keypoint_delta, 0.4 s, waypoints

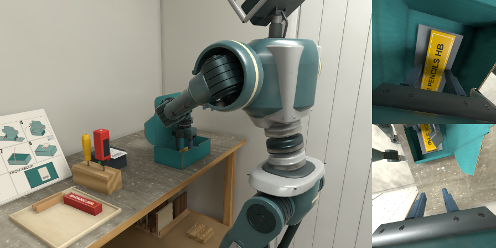R 117 294 1386, 0 100 -1, -83 0 56, 40. L -8 471 1229, -1 100 -1, 82 0 -57, 57. Base. Camera 507, 0 27 96, 100 0 0

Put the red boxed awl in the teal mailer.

R500500500500500500499500500 L500467499499499500499499500 B500500500
